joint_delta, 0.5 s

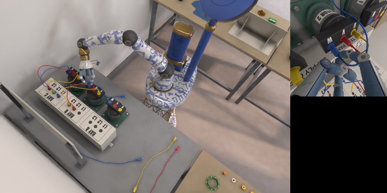R joints 81 45 8 74 39 82 -122, 344 -445 191, 60 41 -68, 56 39 73, 19, tips 0 29 102, 10 6 143, -11 6 144. Torso joints 512. Base. Camera 963 143 1488, -47 -13 -87, -42 91 8

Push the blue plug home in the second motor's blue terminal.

R500501500499500500500482t500500499i484493489m516492489 B500500500
